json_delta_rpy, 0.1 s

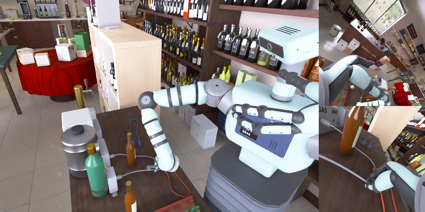R 270 -362 23, 16 -19 -97, -59 -80 6, 0, tips 13 32 104, 18 42 105, 3 42 105. L 427 93 698, -17 -99 -4, -90 14 42, 81, tips 13 10 103, 18 -89 104, 3 -89 105. Base. Camera 713 198 822, -55 -67 -50, -78 63 2

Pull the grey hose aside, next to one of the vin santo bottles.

{}
